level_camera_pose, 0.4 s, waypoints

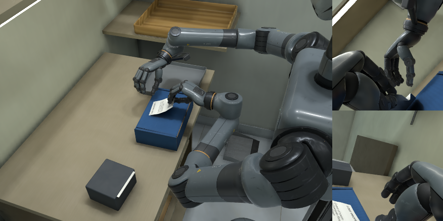R -102 750 915, -21 80 -57, -77 -50 -41, 30, tips 16 24 124, 26 70 125, 6 70 125, -15 71 121. L -1 742 855, -72 65 23, 53 74 -41, 0, tips 17 -38 123, 24 -52 124, 6 -49 124, -13 -48 121. Base. Camera 880, -3 68 73, 100 4 0
R475688479479580443423450459030t500500500i500500500m500500500r500500500 L500685464428565523553574459000t500500500i500500500m500500500r500500500 B500500500

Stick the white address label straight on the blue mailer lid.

R480690477479580443423450459030 L503694463428565523553574459000t501496499i500503499m500502499
